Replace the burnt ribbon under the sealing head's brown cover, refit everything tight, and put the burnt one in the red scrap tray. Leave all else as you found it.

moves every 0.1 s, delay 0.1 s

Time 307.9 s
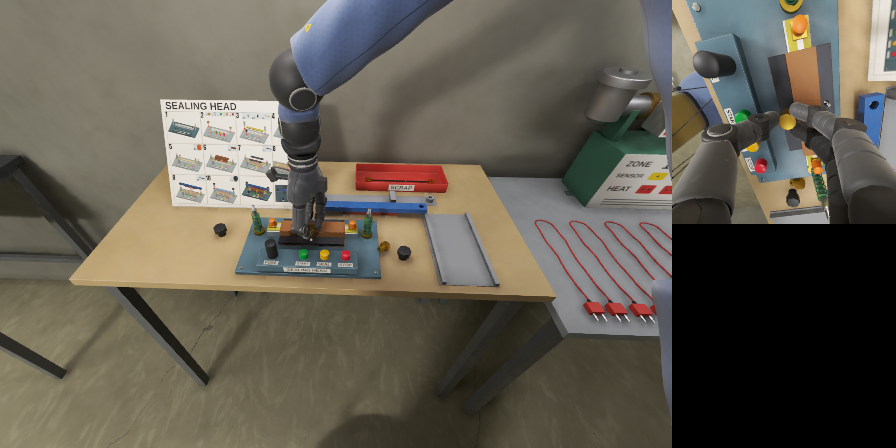C544 R485626377500600500531500595012t500483677i515516677m485519678e567471347 E496543

hold
R498500499
hold
hold
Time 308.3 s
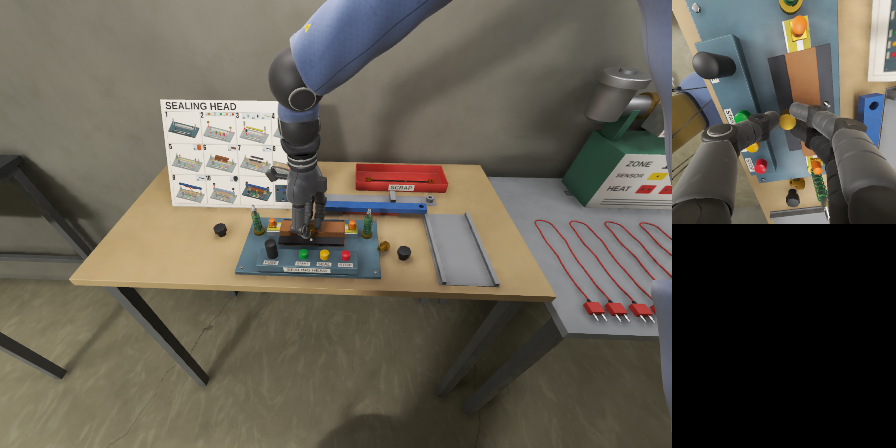C544 R485626377500600500531500595012t500483677i515516677m485519678e567472348 E496543

R499497499
R499495499
R499494499
R500494498t500508497i500496499m500490497
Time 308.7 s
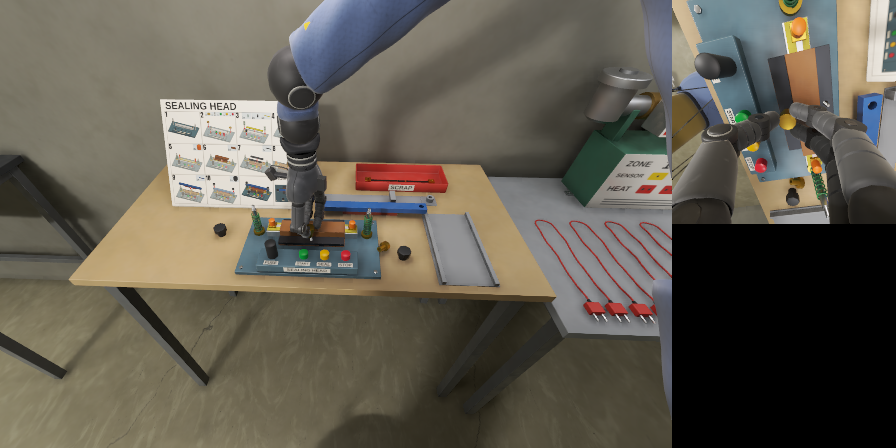C544 R485625377500600500531500595012t500483677i515516677m485520678e567471347 E496543

R500495498
R499497499
hold
hold
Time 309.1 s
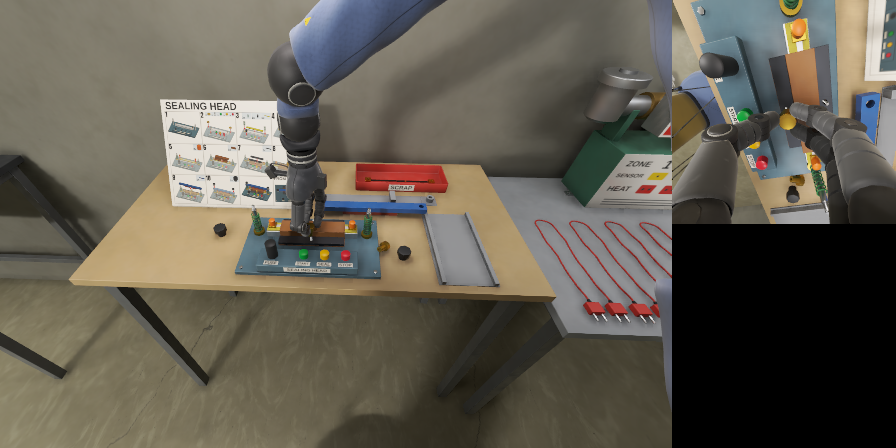C544 R485624377500600500531500595013t500483677i515517678m485520678e567470347 E496543

hold
R500499499
R500500499
R500502499
R499504499
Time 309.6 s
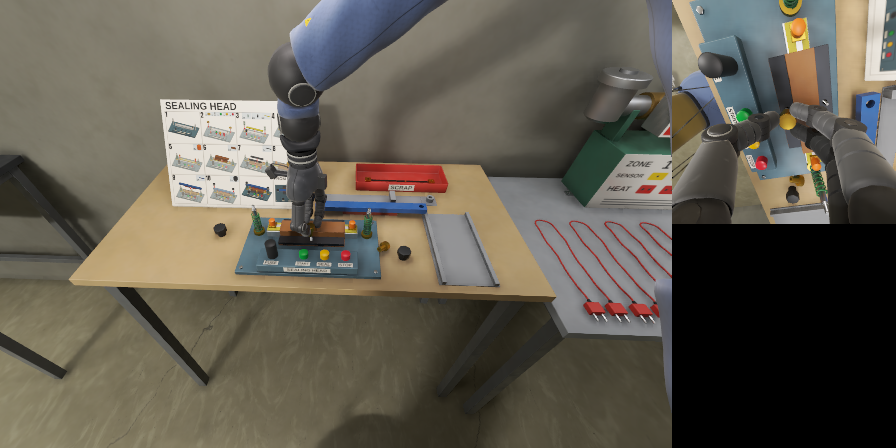C544 R485625377500600500531500595013t500483677i515517678m485520678e567470347 E496543

R499505499
R499505499
R499504499
R499503499
